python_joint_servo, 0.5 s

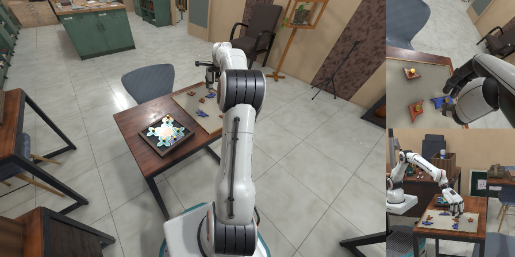R joints 25 33 71 -7 46 -18, 768 -291 87, 0 1 -100, 93 -36 -1, 21, tips 21 45 177, 34 87 178, 9 87 178, -14 57 94, -30 55 85. Torso joints 295. Base. Camera 16 125 612, 64 -26 -73, -37 -93 0
arm.servo_j([0.434, 0.578, 1.235, -0.129, 0.805, -0.321])
arm.gripper.move(0.021)
arm.move_thumb(0.021, 0.045, 0.177)
arm.move_index(0.034, 0.087, 0.178)
arm.move_middle(0.009, 0.087, 0.178)
arm.move_ring(-0.014, 0.057, 0.094)
arm.move_little(-0.030, 0.055, 0.085)
torso.move(0.295)
base.move(0.000, 0.000, 0.000)

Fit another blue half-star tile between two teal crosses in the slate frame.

arm.servo_j([0.428, 0.632, 1.199, -0.273, 0.773, -0.089])
arm.move_thumb(0.021, 0.046, 0.177)
arm.move_index(0.034, 0.088, 0.179)
arm.move_ring(-0.014, 0.057, 0.093)
arm.move_little(-0.030, 0.055, 0.084)
